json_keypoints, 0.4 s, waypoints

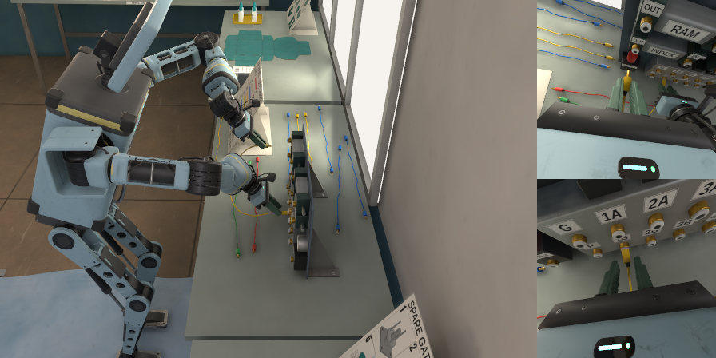R 600 -47 66, 65 -1 -76, -1 -100 1, 26. L 544 116 233, 64 0 -77, 0 -100 0, 12. Base. Camera 536 -1388 1218, 2 80 -61, 100 -1 1
{"right": {"points": [521.7, -45.9, 157.2, 600.5, -24.2, 66.3, 600.0, -70.3, 66.6]}, "left": {"points": [466.9, 116.2, 324.8, 544.0, 100.2, 232.8, 544.1, 132.3, 232.8]}, "base": [0.0, 0.0, 0.000]}

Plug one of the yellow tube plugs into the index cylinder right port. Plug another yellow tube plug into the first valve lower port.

{"right": {"points": [486.9, -89.9, 187.3, 564.9, -67.6, 96.0, 564.4, -113.6, 96.0]}, "left": {"points": [466.8, 41.2, 324.9, 543.9, 31.2, 232.9, 543.9, 51.2, 232.9]}, "base": [0.2, 0.0, 0.000]}
